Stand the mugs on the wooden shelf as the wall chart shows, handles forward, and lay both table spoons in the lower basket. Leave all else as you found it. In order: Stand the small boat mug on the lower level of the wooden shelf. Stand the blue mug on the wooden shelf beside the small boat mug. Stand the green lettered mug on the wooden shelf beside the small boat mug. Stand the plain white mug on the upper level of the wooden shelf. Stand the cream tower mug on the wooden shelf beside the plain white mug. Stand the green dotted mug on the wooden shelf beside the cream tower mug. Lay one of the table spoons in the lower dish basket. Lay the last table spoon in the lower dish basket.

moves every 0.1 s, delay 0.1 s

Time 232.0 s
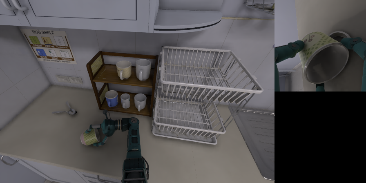C542 R432670349413549491548587511082t500458652i544526652m453527653e493640292 E499541

R500482500t500527491
R501487500
R501493500
hold
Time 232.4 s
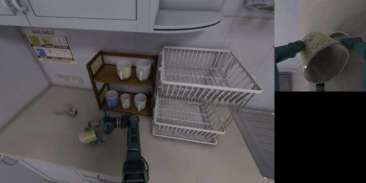C542 R432664349413549491548587512082t500459651i544526652m453527653e493641291 E499541

hold
R498498500507499501500
R495497500515497501500
R492495500526494502500
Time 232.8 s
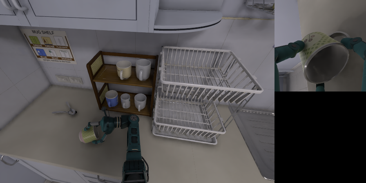C542 R432663349413549492548587514082t500459651i544526652m453527653e493641290 E499541

R489495500533492502500
R486495500540490503500
R484496500544488503500
R484497501545487503500i461479486m541477486
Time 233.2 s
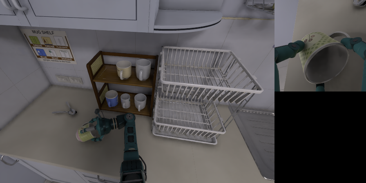C542 R426662349412547507541568561082t500459651i544526652m453527653e491641291 E499541

R484498501546487502500i461479486m541477486
R484499501546486502500i461479486m541477486
R484500501546485501500i461479486m541477486
R485500501545484500500i461479486m541477486
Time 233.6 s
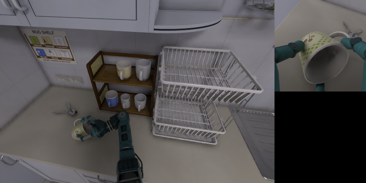C542 R419661350409537517524515596082t500458651i544526652m453527652e488640292 E499541

R486501500545482500500i461480486m541477486
R488500500544480499500i461480486m541477486
R489500500543478497500i461480486m541477486
R491499499541476496500i461480486m541477486
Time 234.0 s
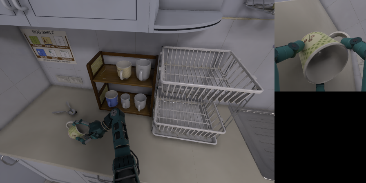C542 R414662350405529515503462592082t500458651i544526652m453527652e484638294 E499541

R492498498539474495500i461480486m541477486
R494498497536472495500i460480486m541477486
R495497497533471494500i460480486m541477486
R497497495530470493500i460480486m541477486
